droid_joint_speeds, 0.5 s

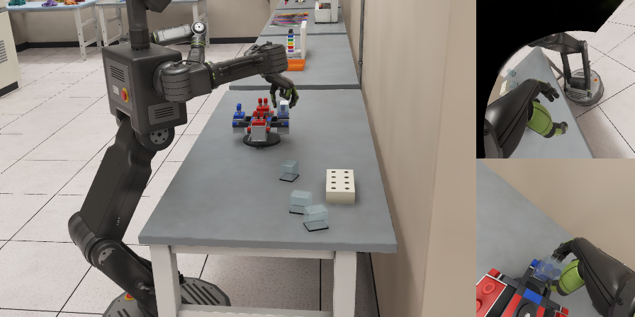R joints 96 11 -101 83 62 -94 112, 559 -41 999, 0 1 -100, 77 -63 0, 42, tips 13 15 125, 23 72 125, 6 72 125, -10 43 56, -22 42 51. L joints 88 67 -81 86 125 -109 -105, 386 360 1045, 0 0 -100, 67 74 0, 55, tips 15 -12 124, 24 -81 125, 6 -82 126, -10 -40 66, -22 -39 59. Torso joints 452. Base. Camera -639 -1641 1606, 48 79 -38, 84 -54 -5

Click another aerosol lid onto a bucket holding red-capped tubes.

[0.06, 0.04, 0.05, 0.04, 0.04, -0.05, -0.05, 0.28, 0.005, -0.023, 0.000, 0.001, 0.031, 0.001, 0.000, 0.031, 0.000, 0.000, -0.006, 0.014, 0.002, -0.005, 0.012, 0.00, 0.00, 0.00, 0.01, 0.00, 0.00, 0.00, 0.43, 0.000, 0.000, 0.000, 0.000, 0.000, 0.000, 0.000, 0.000, 0.000, 0.000, 0.000, 0.000, 0.000, 0.000, 0.000, 0.000, 0.000, 0.000, 0.000]
